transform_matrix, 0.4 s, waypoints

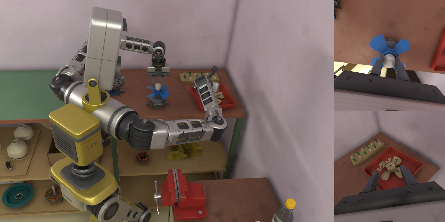R 680 -128 124, 80 20 -57, 24 -97 0, 58. L 509 88 119, 0 0 -100, 63 -77 0, 31. Base. Camera -559 -780 1006, 64 48 -61, 63 -78 5
right matrix: 0.556 0.240 0.796 0.680 0.136 -0.971 0.198 -0.128 0.820 -0.002 -0.572 0.124; gripper: 0.058
left matrix: 0.773 0.635 0.002 0.509 0.635 -0.773 -0.002 0.088 0.001 0.003 -1.000 0.119; gripper: 0.031
base: 0.000 0.000 0.000

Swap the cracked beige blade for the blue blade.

left matrix: 0.992 -0.127 0.000 0.509 -0.127 -0.992 -0.003 0.088 0.000 0.003 -1.000 0.119; gripper: 0.021
